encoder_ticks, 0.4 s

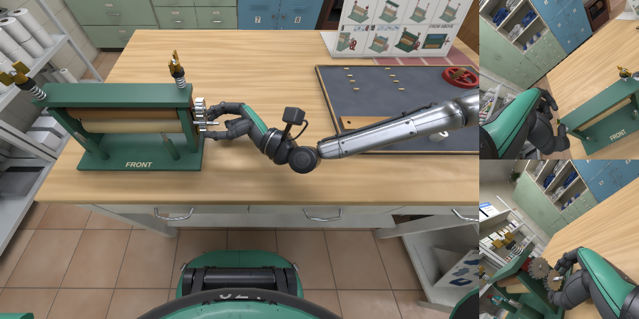R joints -65 142 44 126 134 45 37, 457 67 70, 2 98 -19, 100 -2 1, 38, tips 14 17 124, 23 71 126, 4 68 125, -10 43 56, -22 42 51. L joints 91 85 -34 127 90 -97 40, 420 308 279, 1 0 -100, -100 0 -1, 18, tips 17 -24 107, 17 -70 107, 6 -43 74, -10 -40 66, -21 -39 60. Torso joints 158. Base. Head 0 46. Camera 179 0 380, 50 0 -86, 0 -100 0
1307,3663,2553,3481,3571,2557,2475,38,14,17,124,23,71,126,4,68,125,-10,43,56,-22,42,51,3085,3012,1656,3493,3074,945,2502,18,17,-24,107,17,-70,107,6,-43,74,-10,-40,66,-21,-39,60,158,0,0,2048,2048,2571

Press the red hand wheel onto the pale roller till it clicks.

1308,3663,2553,3481,3571,2556,2476,50,15,14,124,23,79,125,5,77,125,-10,41,63,-22,40,57,3085,3012,1656,3493,3074,945,2502,18,16,-23,107,17,-70,107,6,-43,73,-10,-40,65,-21,-39,60,158,0,0,2048,2048,2571
